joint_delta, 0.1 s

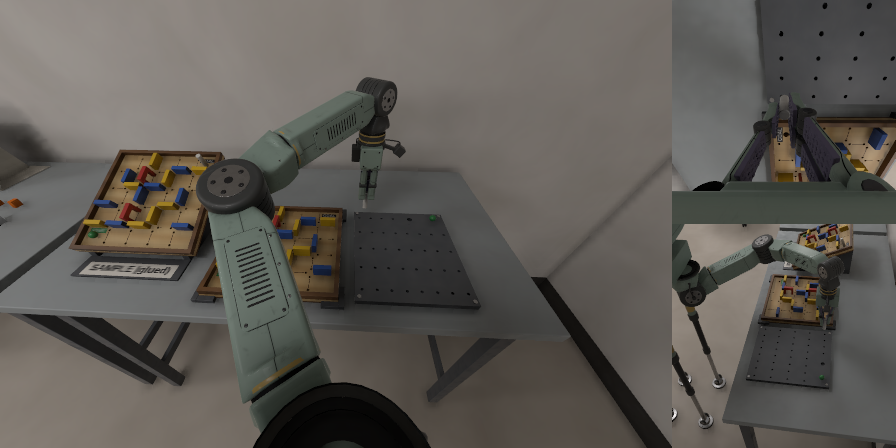R joints -35 106 81 77 76 101 45, 801 -52 119, 1 -1 -100, -100 0 -1, 11. Torso joints 578. Base. Camera 239 5 494, 74 4 -67, 6 -100 0

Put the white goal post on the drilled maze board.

R441495494511503505547489 B500500500
